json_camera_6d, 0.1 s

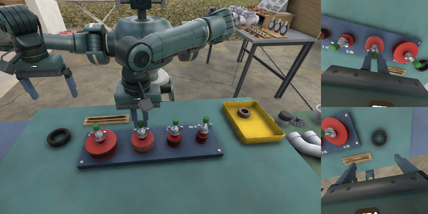R -333 -40 511, 0 76 64, -100 6 -8, 110. L -58 46 480, -1 76 65, -100 6 -8, 16. Base. Camera 473, 1 -76 -65
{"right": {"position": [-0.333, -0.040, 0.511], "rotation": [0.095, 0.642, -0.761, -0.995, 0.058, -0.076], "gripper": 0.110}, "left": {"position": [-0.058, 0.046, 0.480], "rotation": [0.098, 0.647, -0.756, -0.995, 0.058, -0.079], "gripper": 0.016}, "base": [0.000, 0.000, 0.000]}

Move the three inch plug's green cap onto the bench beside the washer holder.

{"right": {"position": [-0.333, -0.041, 0.511], "rotation": [0.095, 0.640, -0.762, -0.995, 0.056, -0.077], "gripper": 0.110}, "left": {"position": [-0.058, 0.026, 0.466], "rotation": [0.098, 0.646, -0.757, -0.995, 0.057, -0.080], "gripper": 0.000}, "base": [0.000, 0.000, 0.000]}
